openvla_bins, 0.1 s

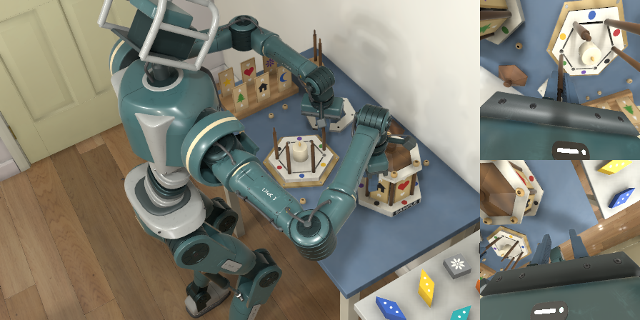R 320 49 1482, 12 66 74, 14 73 -67, 36. L 244 -97 1757, 16 54 83, -94 -16 29, 10. Base. Camera 1413, -12 -66 -74

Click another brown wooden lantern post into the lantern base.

128 128 128 128 128 128 84 128 130 130 128 128 128 1 128 128 128
